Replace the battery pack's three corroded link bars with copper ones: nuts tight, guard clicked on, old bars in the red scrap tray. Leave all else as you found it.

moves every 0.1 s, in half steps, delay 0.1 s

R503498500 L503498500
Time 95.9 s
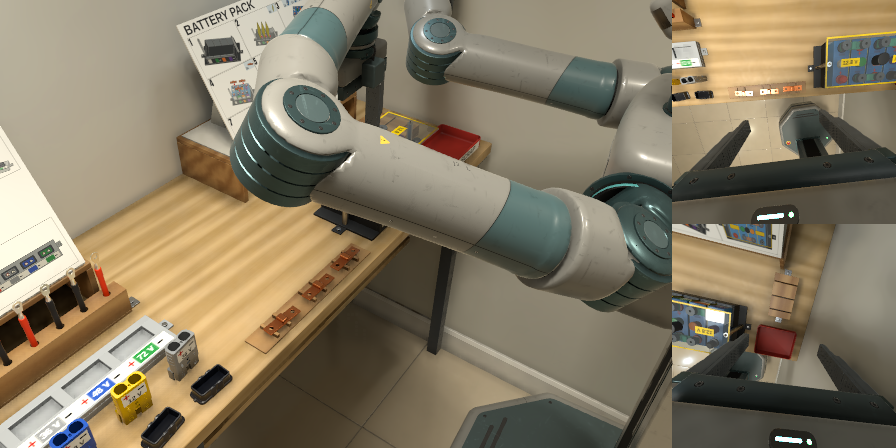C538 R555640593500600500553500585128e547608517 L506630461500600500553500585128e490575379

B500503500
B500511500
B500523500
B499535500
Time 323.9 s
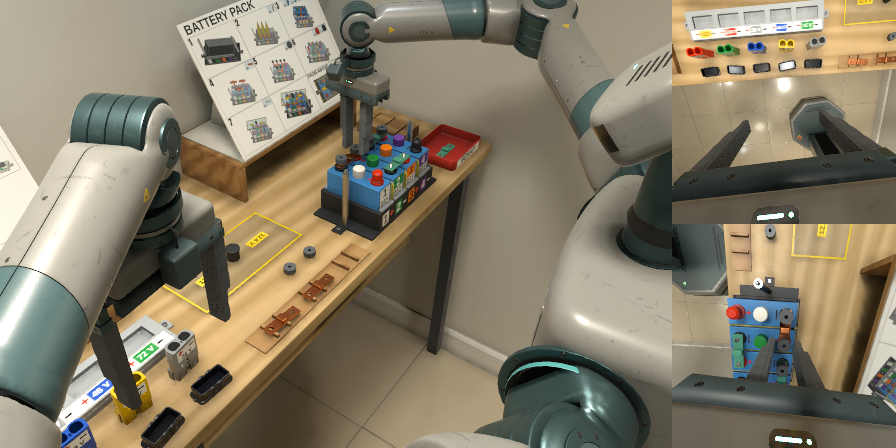C538 R510669531500600499424500565034e595599523 L457630358500600500553500585128e452584276

R503478497
R513464493501498501500
R530458487500496500500
R558462479500494500500
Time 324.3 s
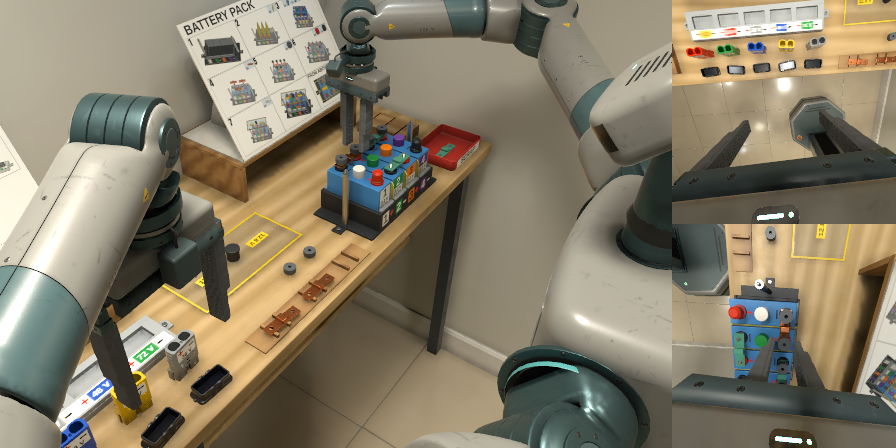C538 R511667530500600499424500565034e596598523 L457630358500600500553500585128e452584276

R585476469500492500500
R601492465500490500500
R596504467500490500500e588516503
R577520472499492499500e566518502
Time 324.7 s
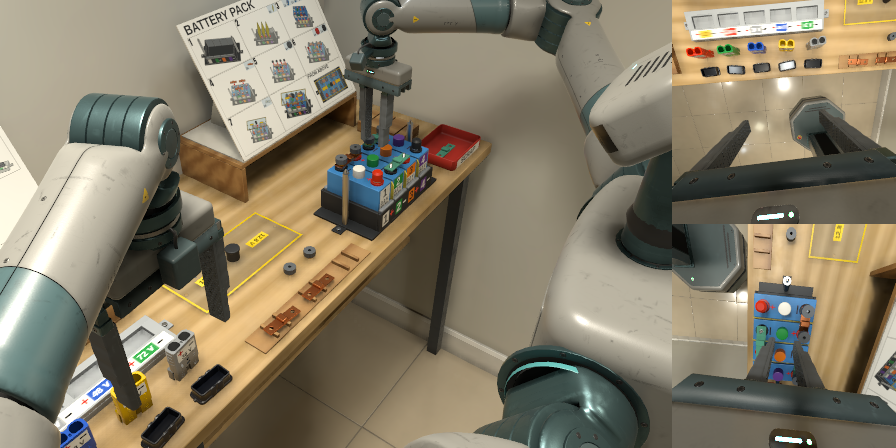C538 R522662526500600500422500562034e608598524 L457630358500600500553500585128e452584276

R548536480e538516502
R526546489
R509542494
R504530499
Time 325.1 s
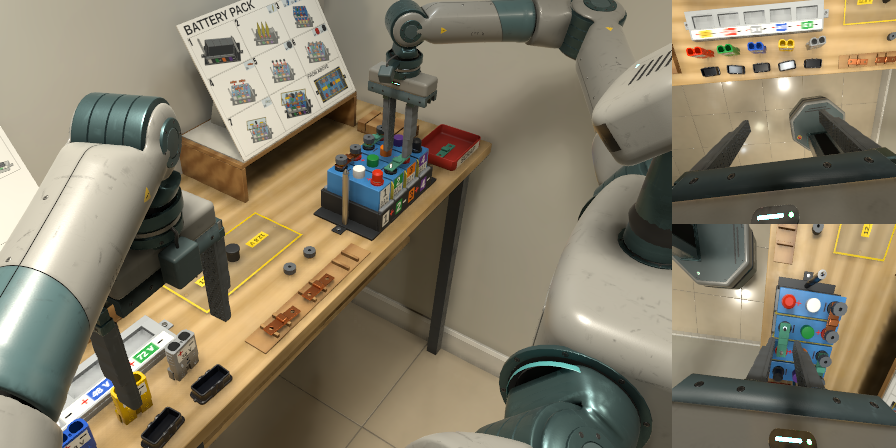C538 R532667523500600500419500559034e617601524 L457630358500600500553500585128e452584276

R503514497
hold
hold
hold
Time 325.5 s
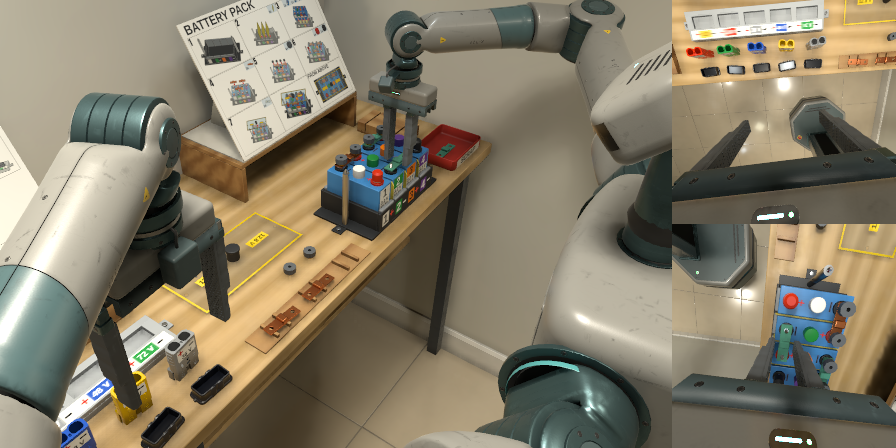C538 R532671523500600499419501559034e618602524 L457630358500600500553500585128e452584276

R501500499500500500467
hold
R501498499
hold
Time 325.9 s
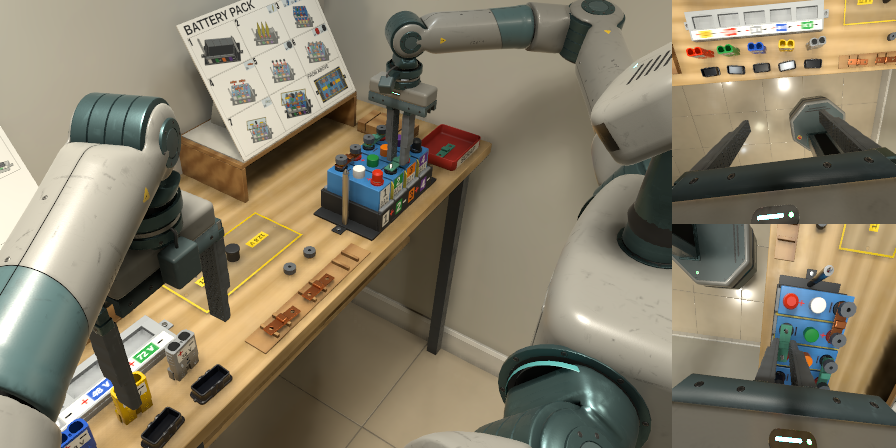C538 R532671523500600499419501559019e618602524 L457630358500600500553500585128e452584276

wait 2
R501488499
R501478499
R501460499
R504448501
R515438516
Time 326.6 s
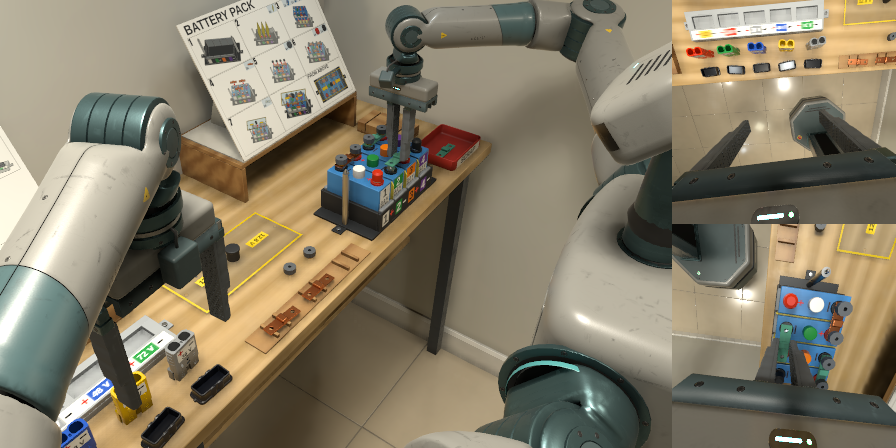C538 R532667523500600499419501559019e618602524 L457630358500600500553500585128e452584276

R531440537
R555458567
R575476589
R586492604e561518493
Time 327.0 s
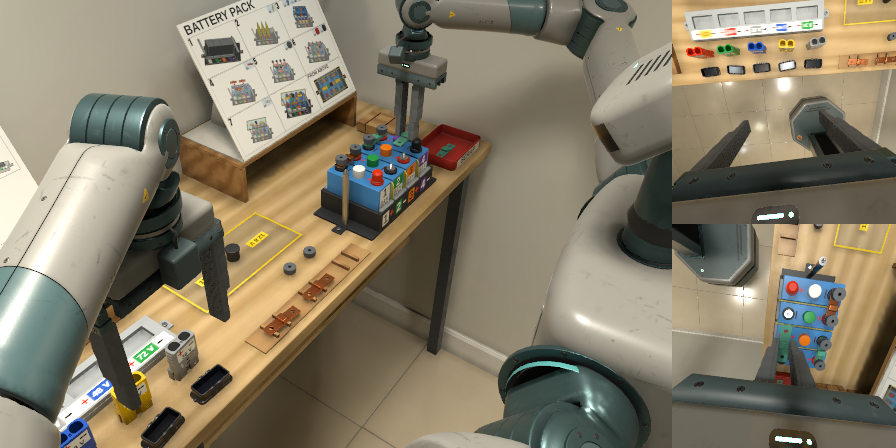C538 R538659530500600499419501559019e621600524 L457630357500600500553500585128e452584276

R590496608
R591498609
R591498609
R590502611
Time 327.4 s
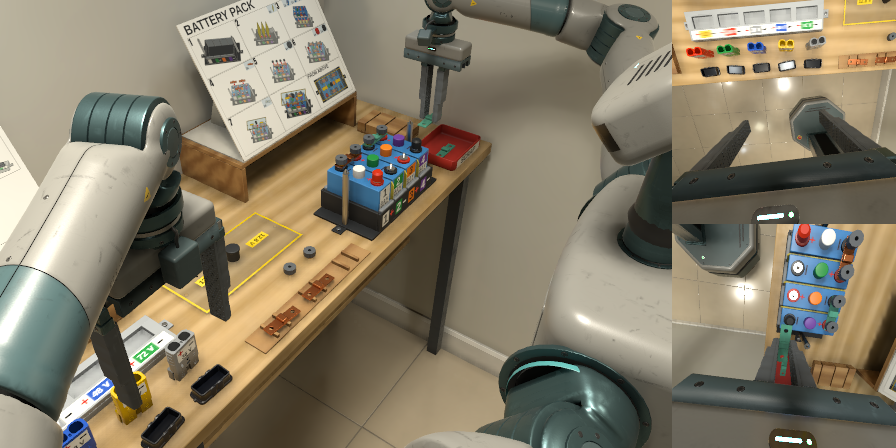C538 R553658548500600499419501559019e632604522 L457630358500600500553500585128e452584276

R586512606
R575540589
R559572568
R535604541
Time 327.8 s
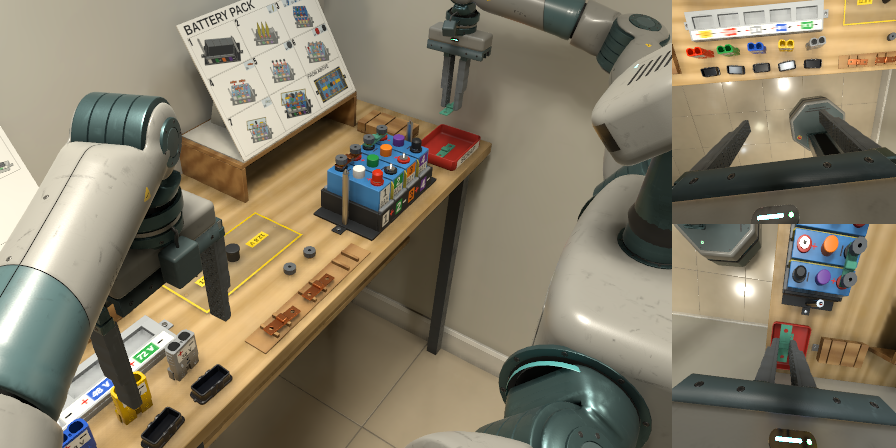C538 R567662565500600498419501559019e638608521 L457630358500600500553500585128e452584276

R517624520e510524499
R507628504
R501620499
R501598496
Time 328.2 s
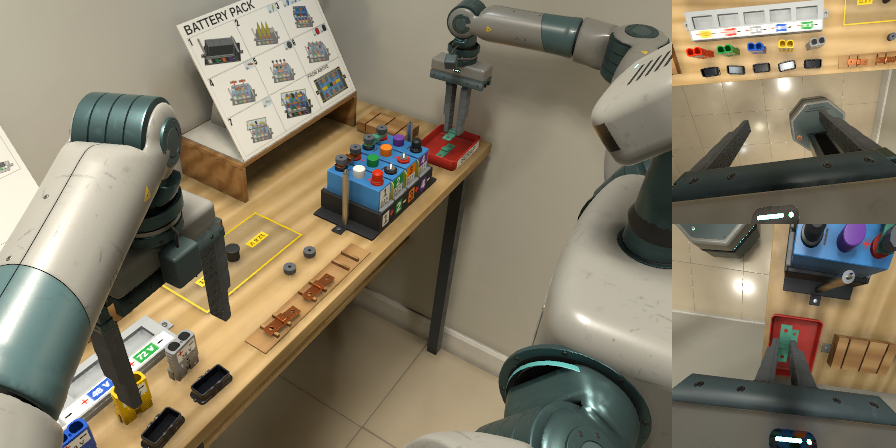C538 R570683569501600499419501559019e640613521 L457630358500600500553500585128e452584276

R500574497
R500550497
R500532497
R500518497
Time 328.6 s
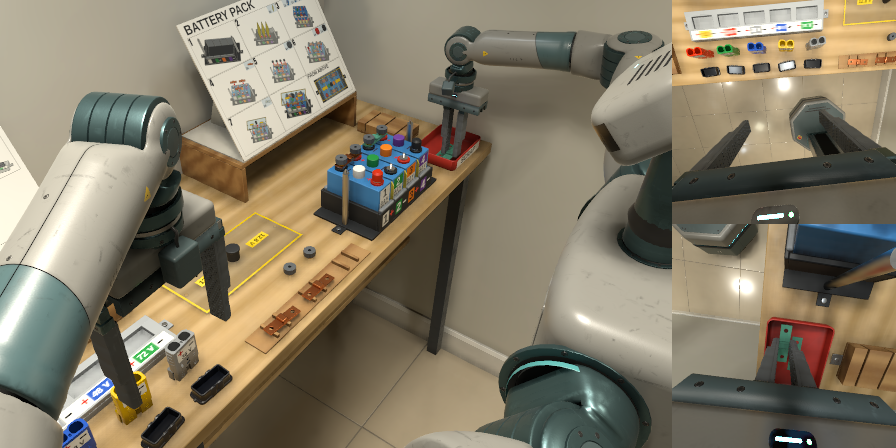C538 R570696569501600499419501559019e640616521 L457630358500600500553500585128e452584276

hold
hold
R501498499501500501510
R503498497500500500506
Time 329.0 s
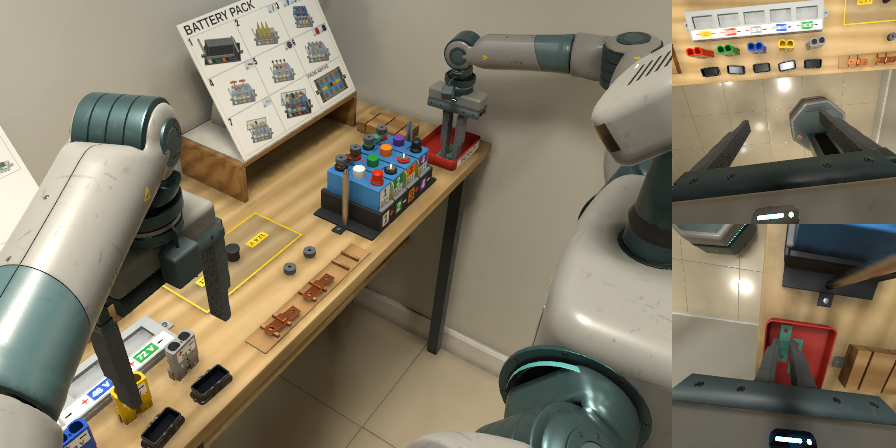C538 R570697569500600500419501559022e639617522 L457630358500600500553500585128e452584276

hold
hold
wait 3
R500480497
R499462499
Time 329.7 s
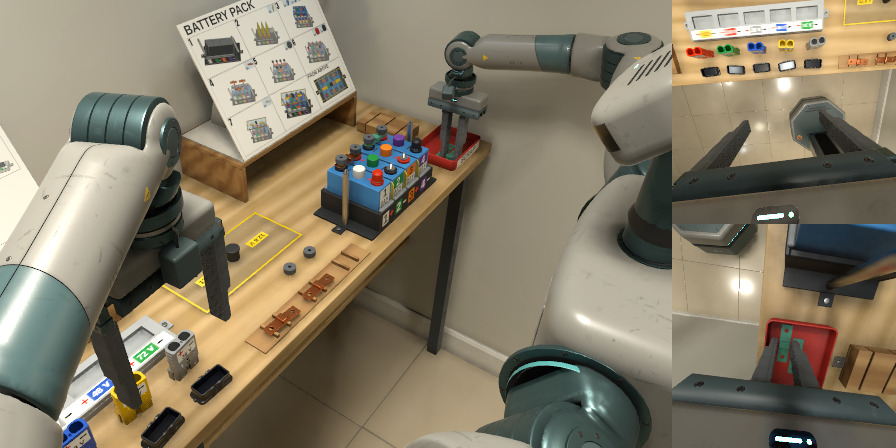C538 R570697569500600499419501559025e640617521 L457630358500600500553500585128e452584276

R499444499
R500434497501496501500
R500426497501486501500
R501418499500474500500
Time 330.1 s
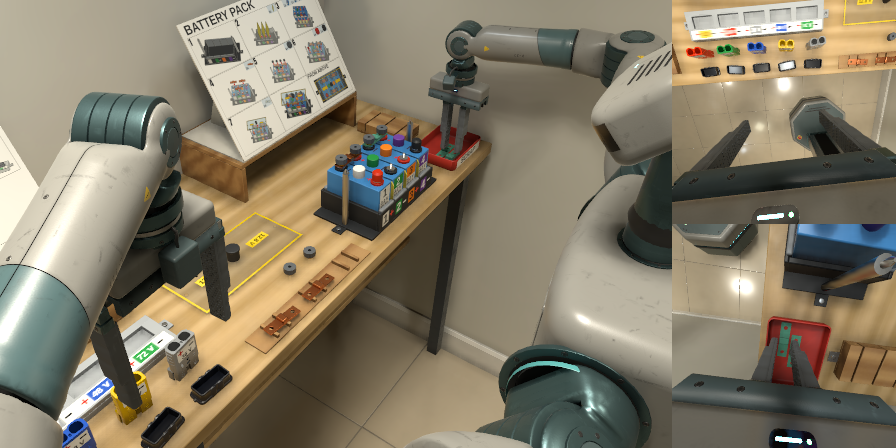C538 R570690569500600500419500559025e640616521 L457630358500600500553500585128e452584276

R501398499500458500500
R499380496500444500500e487468501
R492376483500436500500e483466503
R482388467500432500513e480464503
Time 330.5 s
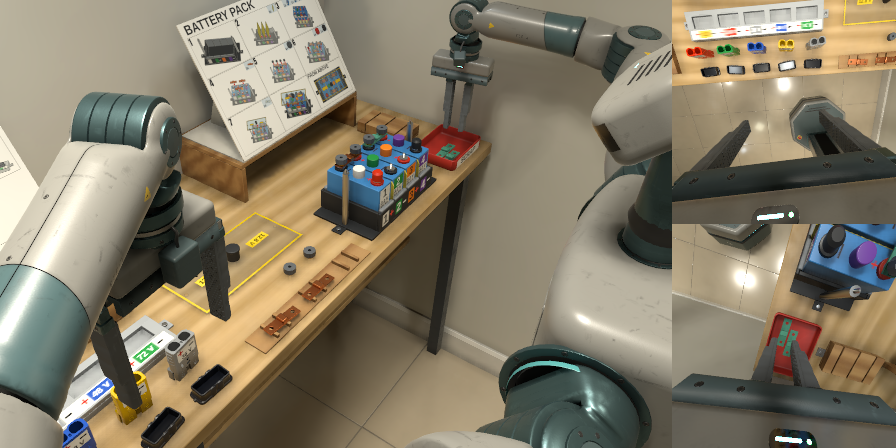C538 R570675569500600500409500541025e641613521 L457630358500600500553500585128e452584276

R465418442500432500500
R448448419500432500500
R435474398500432500500
R427488387499432499500
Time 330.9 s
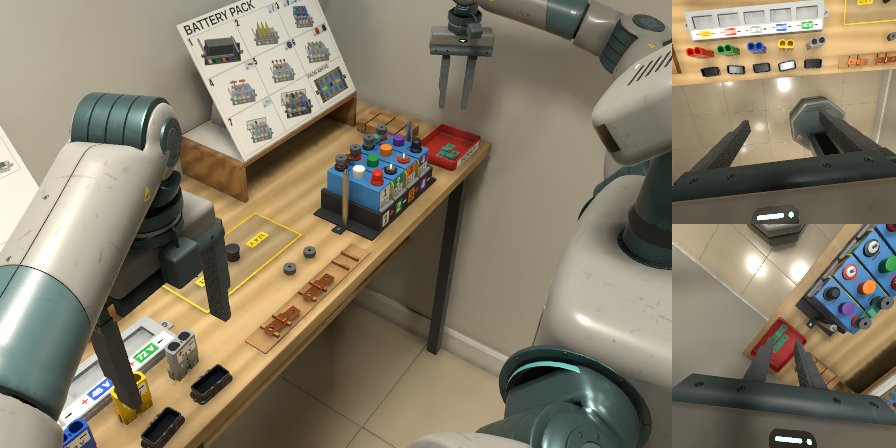C538 R565660561499600500400499503038e639608521 L457630358500600500553500585128e452584276

R423496379499432499500
R421498375499432499500e452476508
R421498375500432500500e446474508
R421498375499432501500e439468507
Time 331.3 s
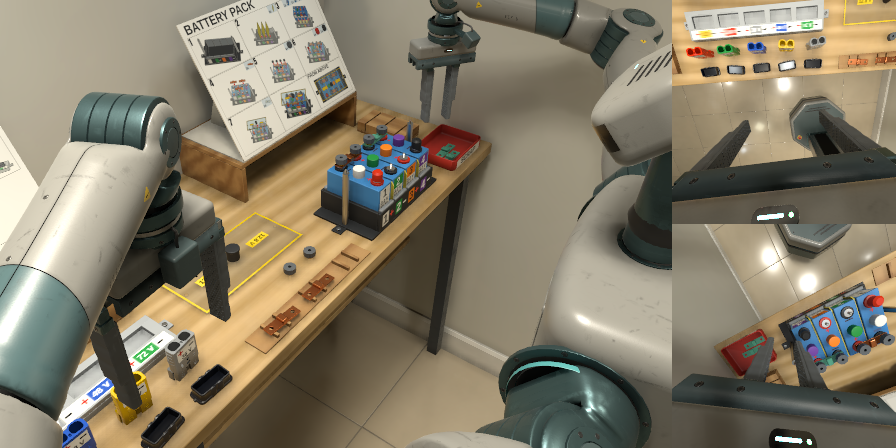C538 R552658543501600501407501464038e633606522 L457630358500600500553500585128e452584276

R421498375499432501500e431468507
R421500375497434500500e421468505
R420498377497434500500e414470504
R419500375497432500500e405470501
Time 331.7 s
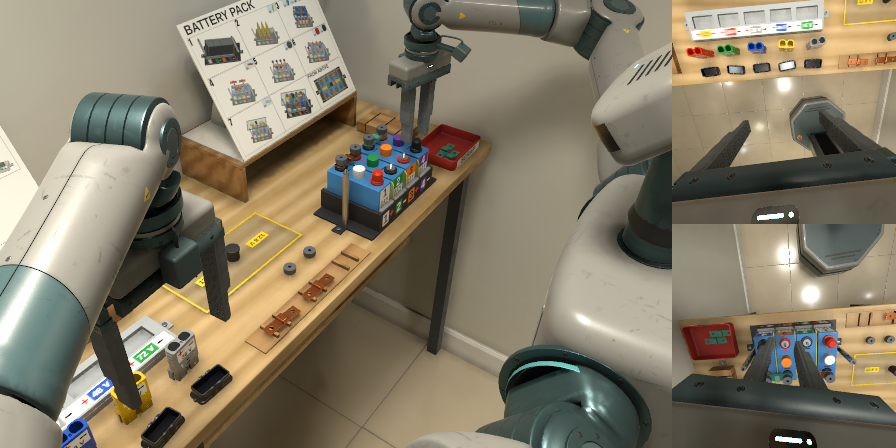C538 R538658523501600501428501430038e623600523 L457630358500600500553500585128e452584276

R420498377499432501500e400472498
R420498377499432501500e395470494
R423498377499432501500e390472488
R420498377497432500500e383476484
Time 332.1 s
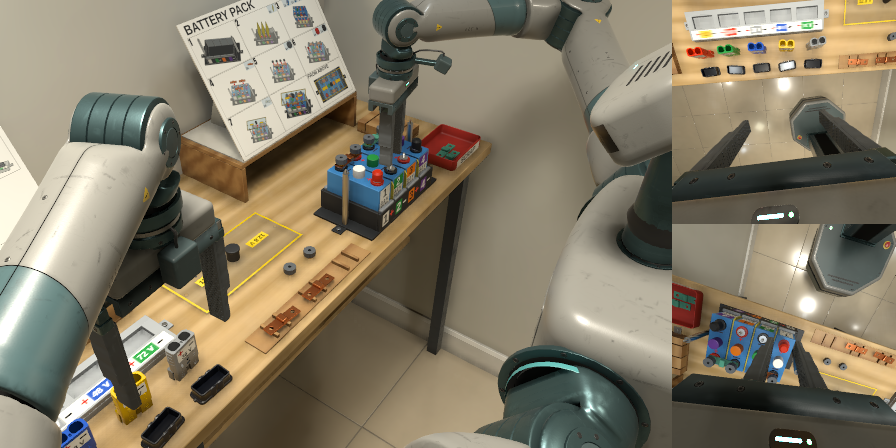C538 R525658502501600501461501408038e607595523 L457630358500600500553500585128e452584276

R420500377497432500500e380478478
R420498377497432500500e376480471
R421498378499432501500e377480464
R423500379499434501500e376484457
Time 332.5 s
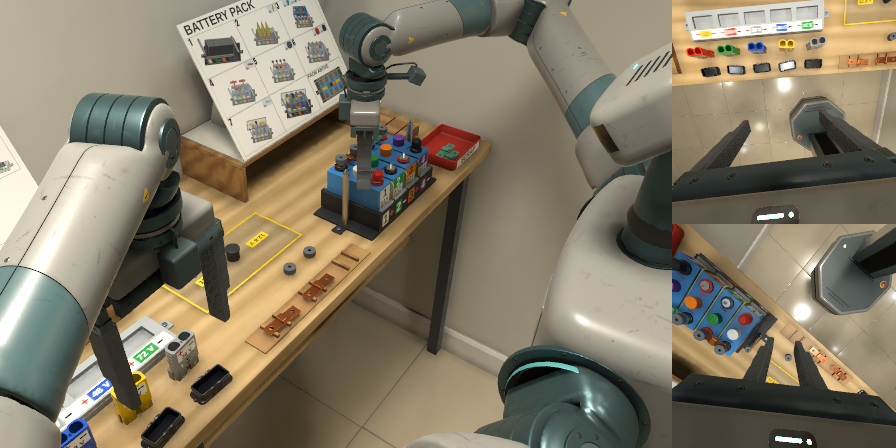C538 R511658482501600501499501400038e586590520 L457630358500600500553500585128e452584276

R426502382499434501500
R430510389499432501500
R442534408499432501500
R456558430499434501500
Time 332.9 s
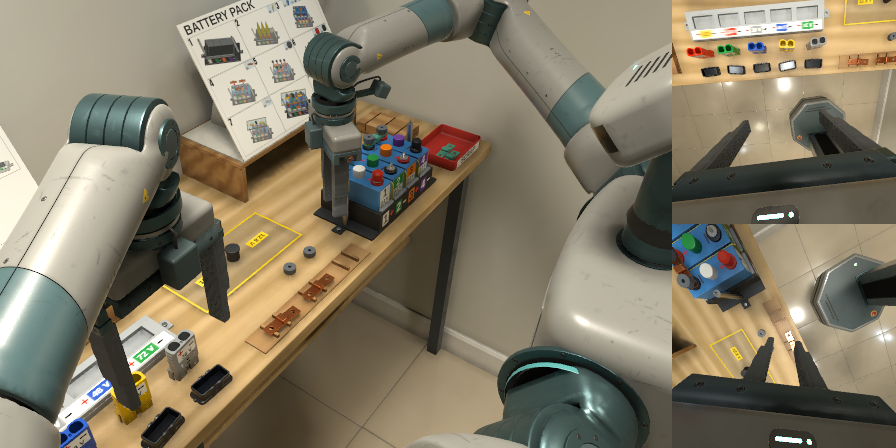C538 R498659462501600501538501407038e566588512 L457630357500600500553500585128e452584276

R475586457499438501500
R489598480497442500500e466564500
R499592493499452501500e483556506
R503576500499466501500
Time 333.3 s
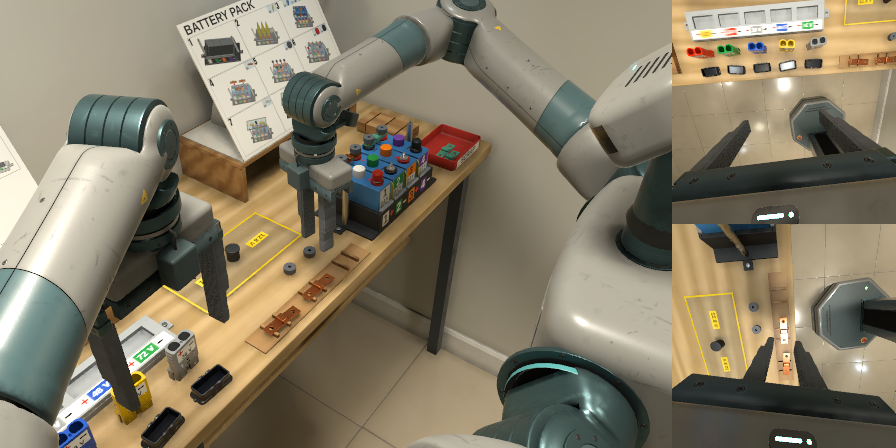C538 R491671453501600501569500428038e554596509 L456630357500600500553500585128e452584276

R503568500499480501500
R503568500
R503560500
R503544500
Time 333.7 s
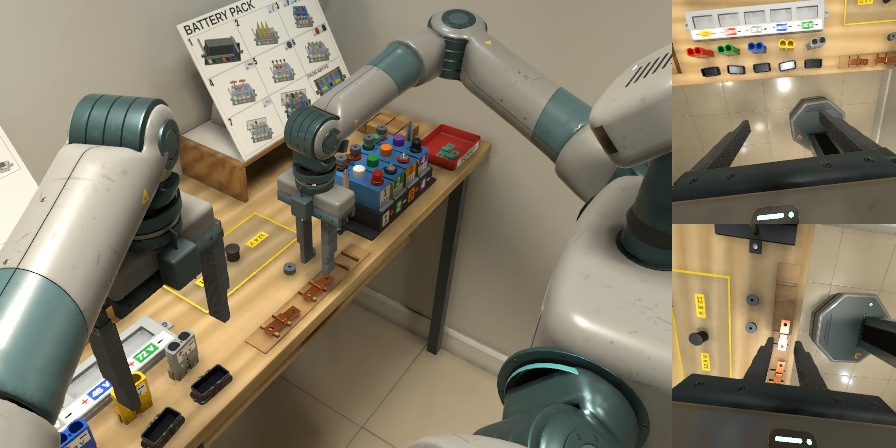C538 R491684453500600500580500439038e553603510 L457630357500600500553500585128e452584276

R503524500
hold
hold
hold
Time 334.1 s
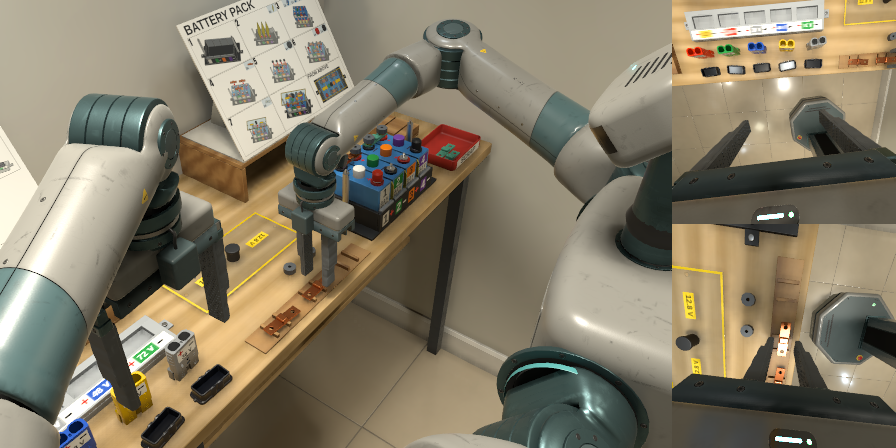C538 R491690453500600500580500440038e552607510 L457630357500600500553500585128e452584276

hold
hold
R501500501
R503500503
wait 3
R503510500
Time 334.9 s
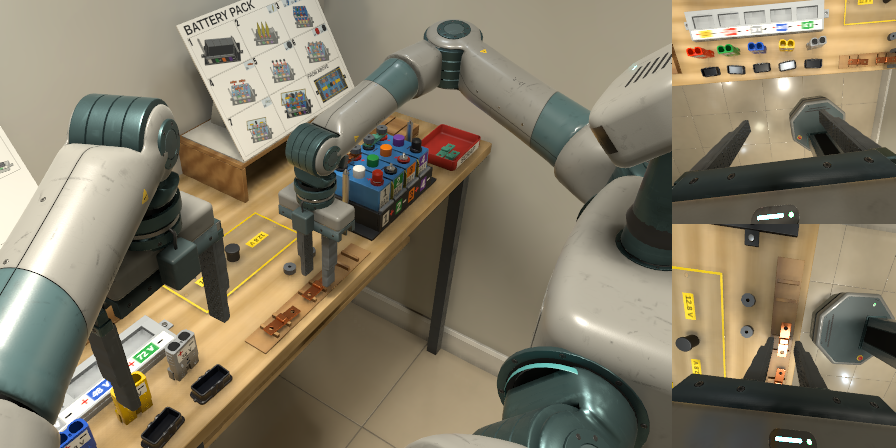C538 R491690453500600500580500439038e553607511 L457630357500600500553500585128e452584276

R503522500
R503532500
R503530500
R503520500
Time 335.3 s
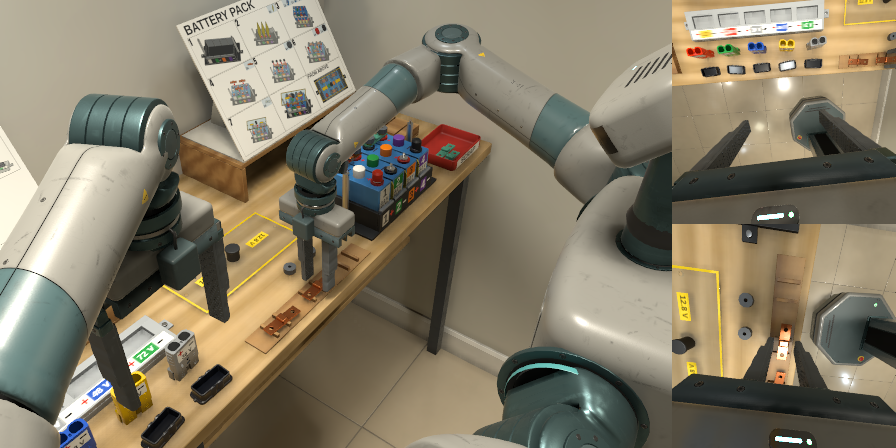C538 R491694453500600500580500439038e552609511 L457630357500600500553500585128e452584276

hold
hold
hold
R501498499501500501462
hold
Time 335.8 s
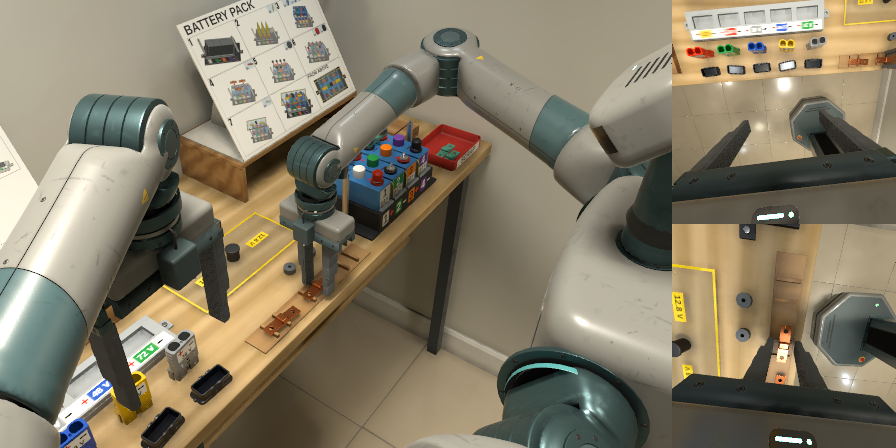C538 R491696453500600500580500439038e552611511 L457630357500600500553500585128e452584276

hold
hold
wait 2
R503484500
R503464500
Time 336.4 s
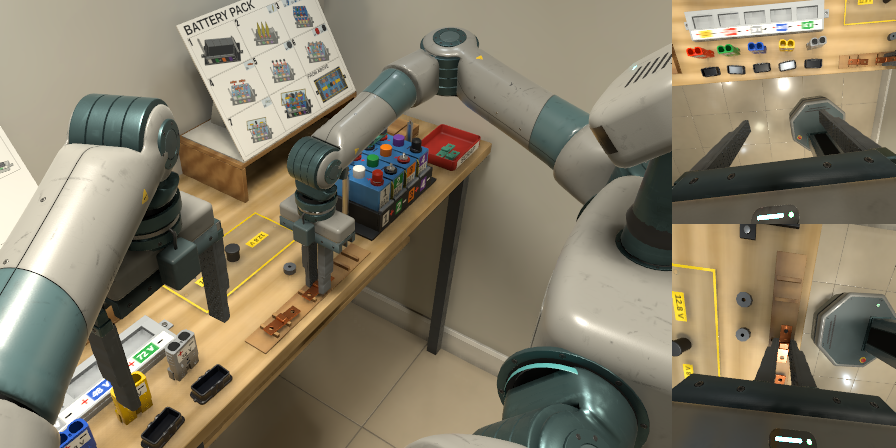C538 R491696453500600501580501439019e552611511 L457630357500600500553500585128e452584276

R501430501e507458499
R501400501e511440497
R501378501499500499500e516428496
R504368501
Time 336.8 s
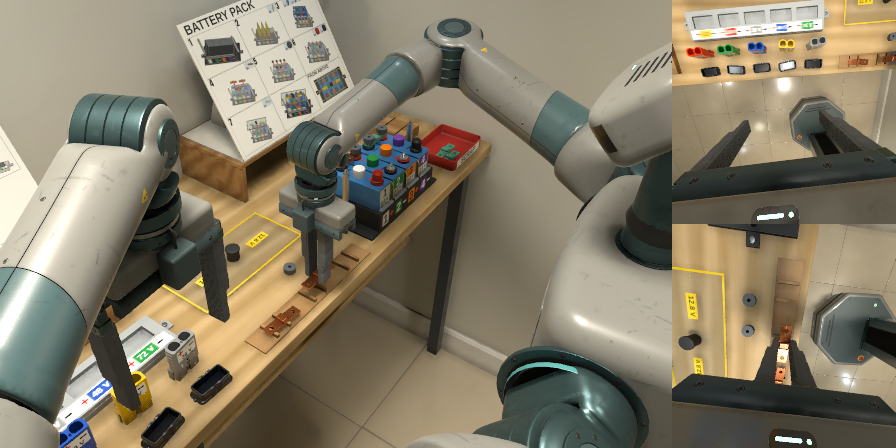C538 R491687453499600501580501439019e553605510 L457630357500600500553500585128e452584276

R510370513
R520382528
R535412558
R551442582500498500500
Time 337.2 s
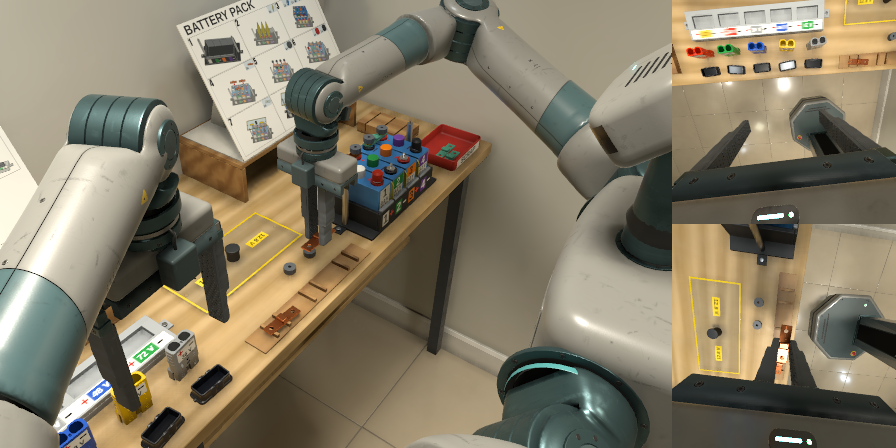C538 R492666455500600500580500439019e557594510 L456630357500600500553500585128e452584276

R563470604e599504546
R570486613e607512546
R570494616e610518543
R572498618e607524537
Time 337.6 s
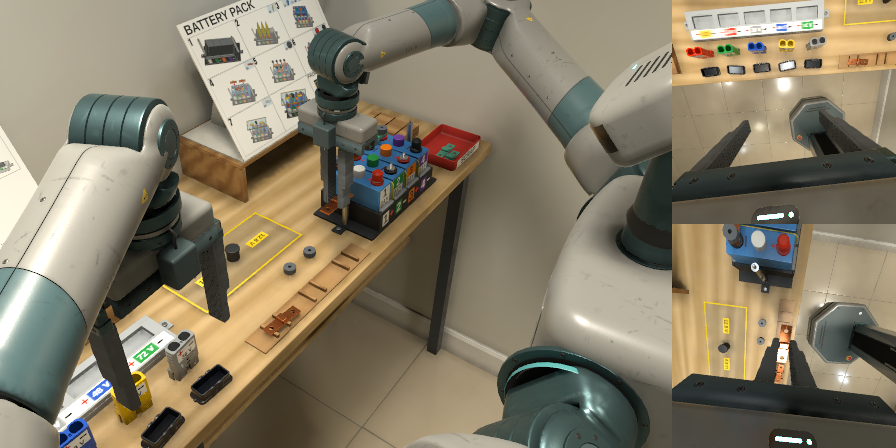C538 R501658470500600500580500440019e573593517 L457630357500600500553500585128e452584276

R570498616e605526532
R570500616e602528526
R569500618e599526520
R569498618e593526515
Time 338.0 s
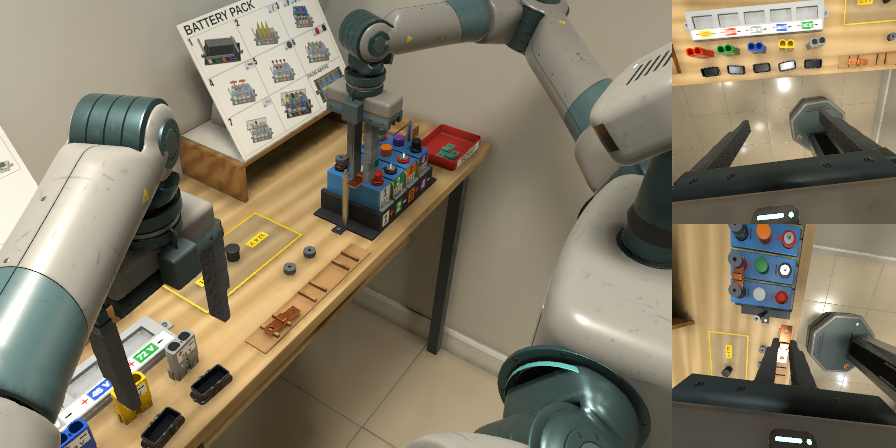C538 R513658490500600500580500440019e592597523 L457630357500600500553500585128e452584276

R570498616500498500500e589524510
R569500612
R563506604
R553518591
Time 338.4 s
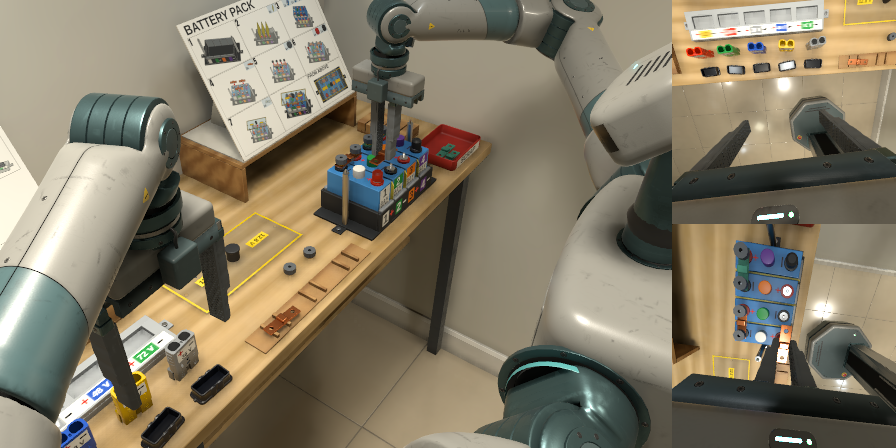C538 R524658510500600499581500441019e608601525 L457630358500600500553500585128e452584276

R536534562
R522544537
R511544514
R506534503
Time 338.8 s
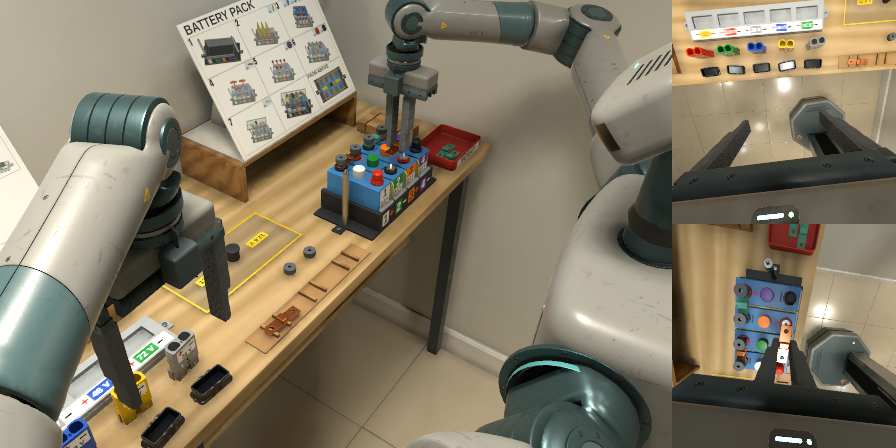C538 R532663522500600499581500441019e617606525 L457630358500600500553500585128e452584276

hold
hold
R501500499
hold
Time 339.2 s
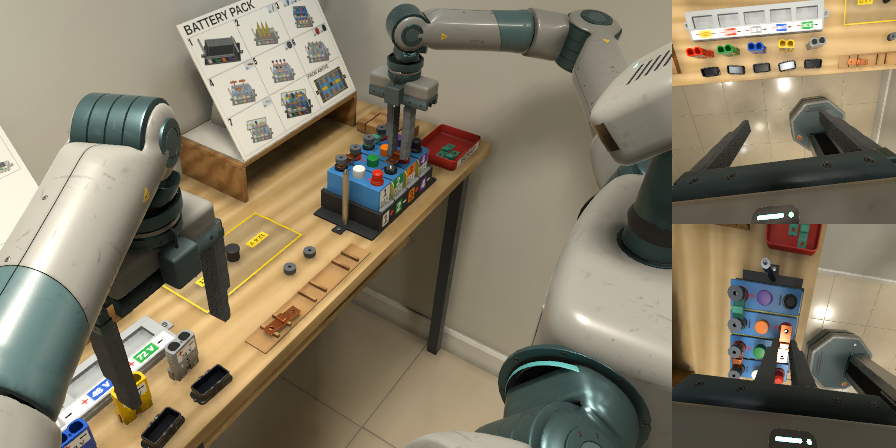C538 R532668523500600500581500441019e618608525 L457630358500600500553500585128e452584276

hold
hold
R500496497
R499496496
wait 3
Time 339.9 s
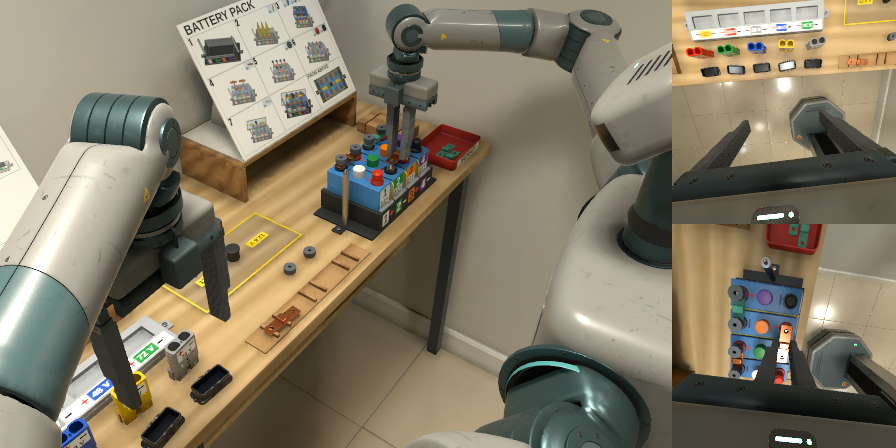C538 R532668523500600500581500441019e617608525 L457630358500600500553500585128e452584276

hold
R503502497
R503506497
R501512499
R501514499
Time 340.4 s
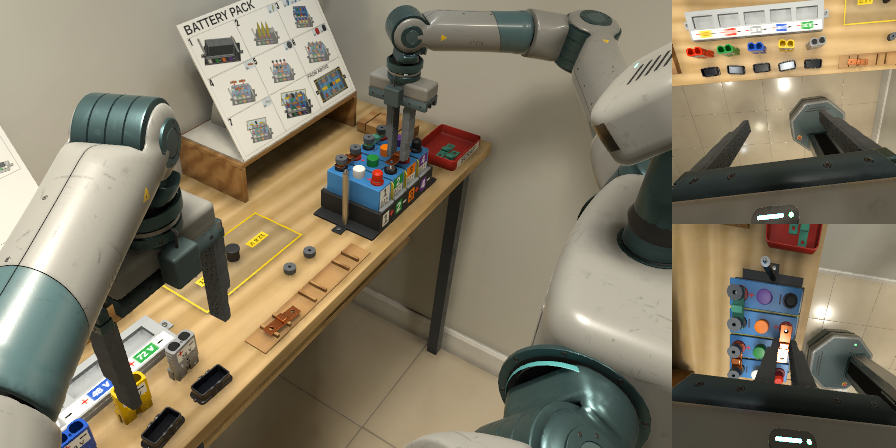C538 R532669523500600500581500441019e617608525 L457630358500600500553500585128e452584276

R501516499
R501514499
R501510499
hold
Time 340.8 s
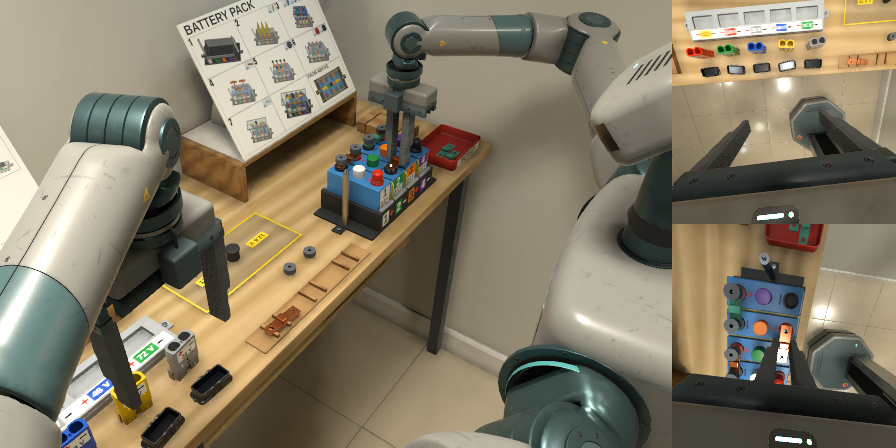C538 R532672523500600500581500441019e617609525 L457630358500600500553500585128e452584276

hold
R501500499500500500515
hold
hold
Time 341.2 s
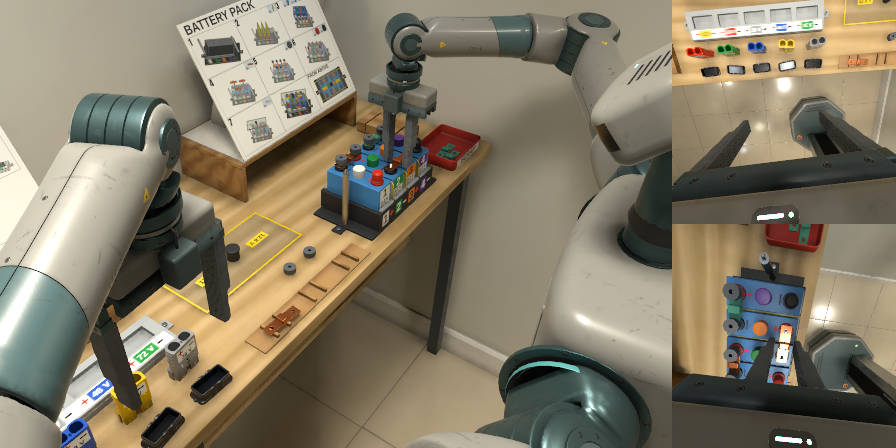C538 R532672523500600500581500441034e617609525 L457630358500600500553500585128e452584276

hold
R503494497
R501482499
R500466500500502500500e493484499
R493448507500518500500e486472497
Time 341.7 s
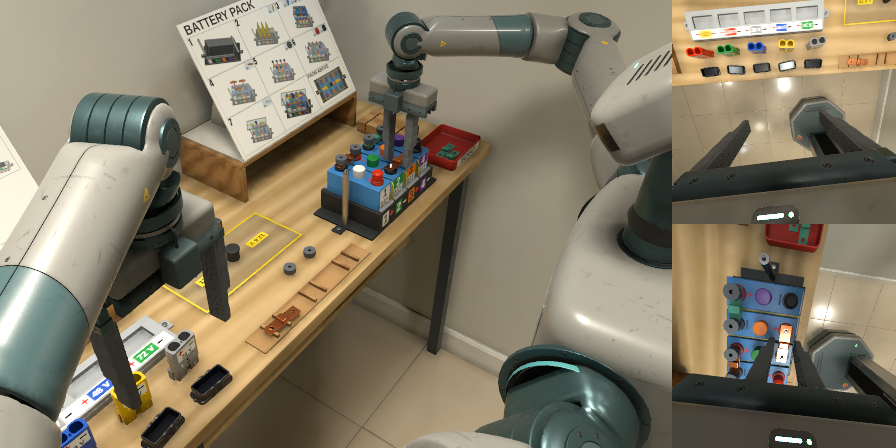C538 R532671523500600500581500441034e617609525 L457630358500600500553500585128e452584276

R486442517500536500500e477470497
R476452527500556500500
R472472537501570499500
R470488541501578499500
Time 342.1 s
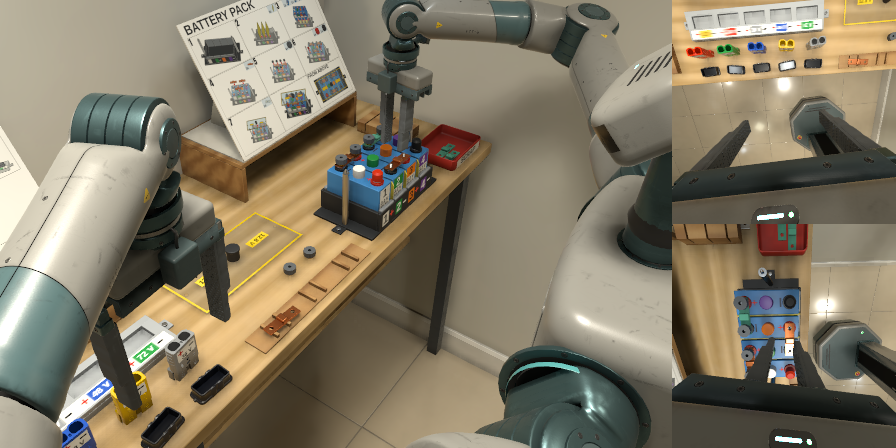C538 R529663526500600499566500425034e615605525 L457630357500600500553500585128e452584276

R467496541503582500500
R467498541503582500500
R466498542501582501500
R466498542501582501500e456492498
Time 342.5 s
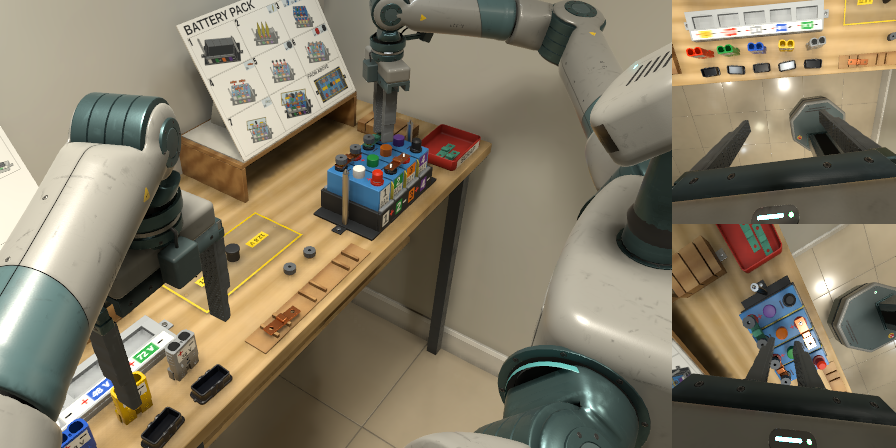C538 R524662533500600500525500403034e609604525 L457630358500600500553500585128e452584276

R467502541501578501500e460490497
R476516532503564500500
R483532523503546500500
R491538511500526500500
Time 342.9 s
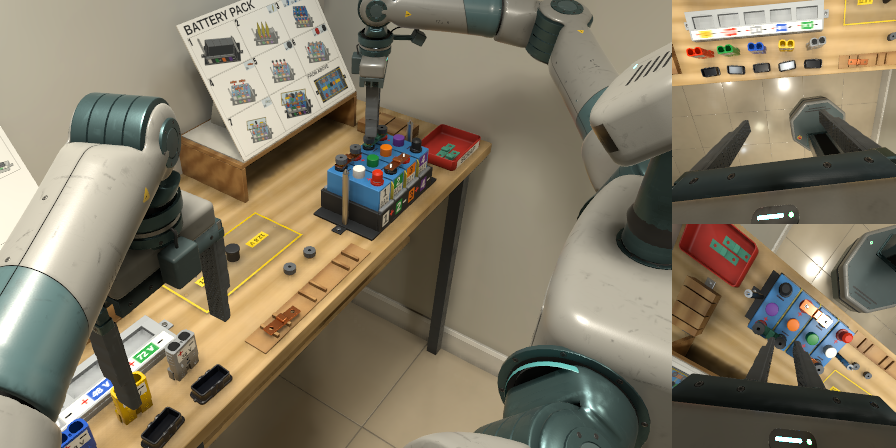C538 R519663540500600500482500402034e603602525 L457630358500600500553500585128e452584276

R497534506
R500520500
R501510499501500501500
hold
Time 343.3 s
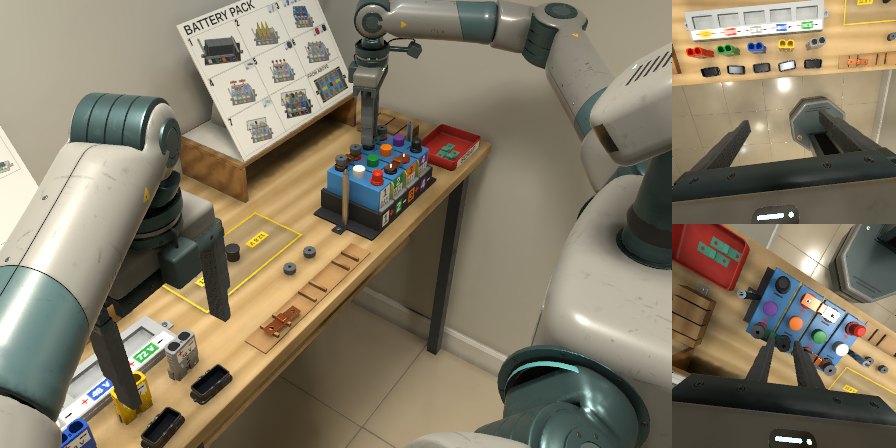C538 R518669541500600499474499403034e602605525 L457630358500600500553500585128e452584276

hold
hold
R501496499500498500466
R501496499500496500500
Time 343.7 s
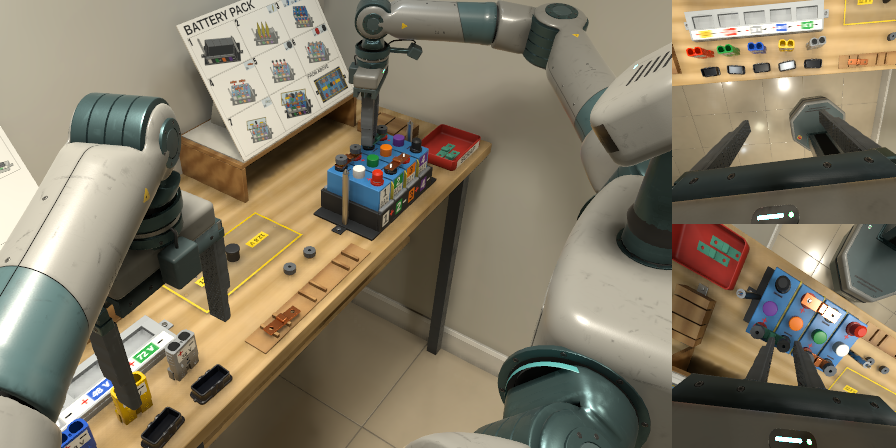C538 R518669541500600500475500403032e602605525 L457630358500600500553500585128e452584276

R501496499500492500500
R501496499500482500500
R501496499500448500500
R501496499500412500500
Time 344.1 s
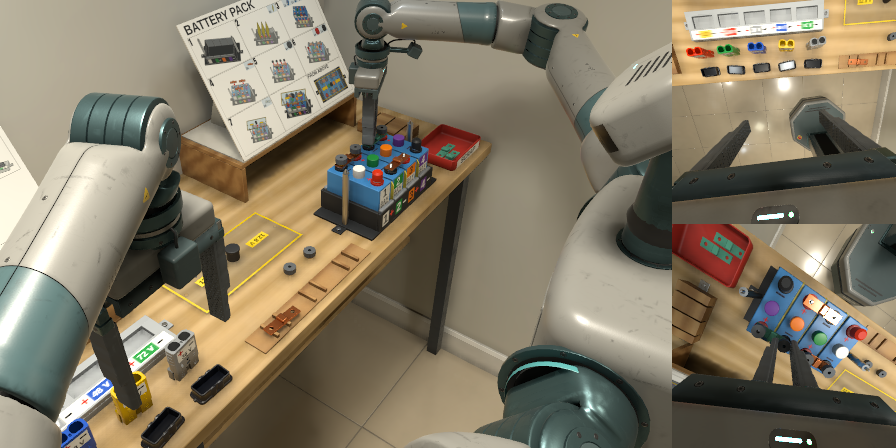C538 R518669541500600500481500402022e602605525 L457630358500600500553500585128e452584276

R501496499500386500500
R501496499500374500500e494502500
R501496499500372500500
R501496499499370501500
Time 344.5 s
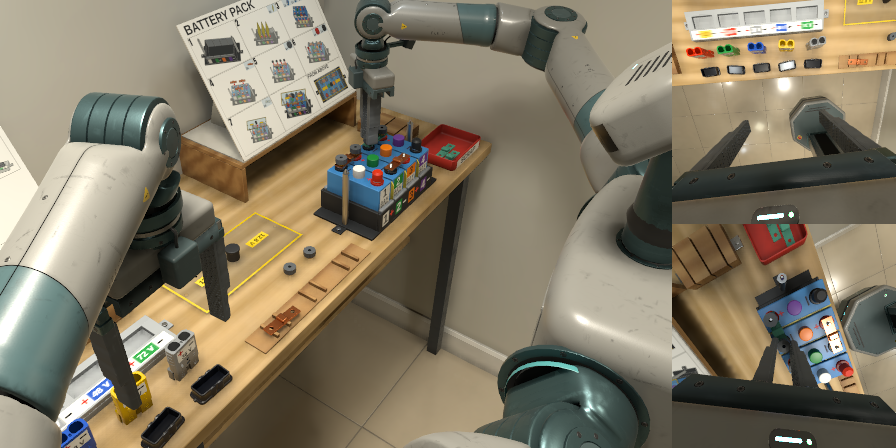C538 R518669541500600500543500410022e602606525 L457630358500600500553500585128e452584276

R501496499499370501500
R501496499499370501500e494502500
R501496499500372500500
R500496497500372500500
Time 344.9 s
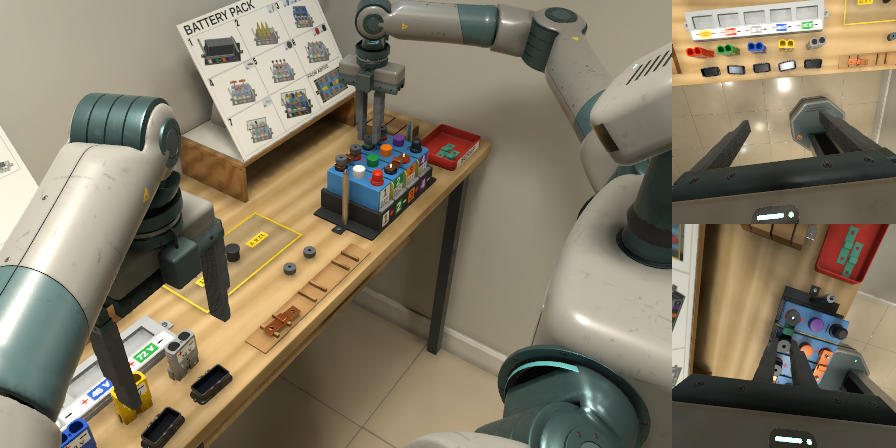C538 R518669541500600500593500463022e602607525 L457630358500600500553500585128e452584276

R500496497500370500500
R501496499500370500500
R501496499500370500500e494502500
R503496497499370501500
